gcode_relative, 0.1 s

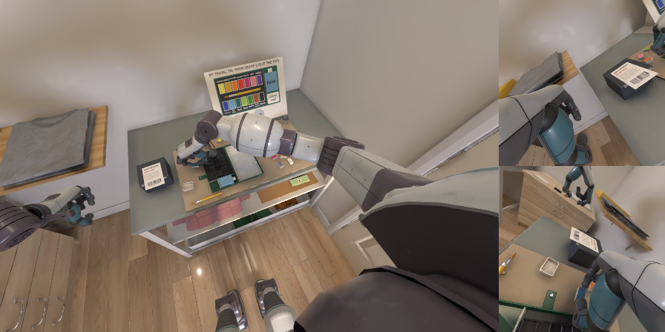R 623 72 47, 7 -3 -100, 21 98 -1, 11, tips 24 35 133, 26 79 136, 9 54 84. L 482 441 112, -1 0 -100, -100 -8 1, 17, tips 24 -32 133, 26 -84 135, 8 -54 93. Camera 99 -21 733, 53 -17 -83, -31 -95 0

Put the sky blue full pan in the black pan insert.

T1 G91 G1 X11.8 Y-17.1 Z-1.2 A-1.4 B-1.3 C3.7 S0.0
T1 M100 (middle) 0.0 0.0 -2.5
T2 G91 G1 X0.0 Y0.0 Z0.0 A0.0 B0.0 C0.0 S17.2
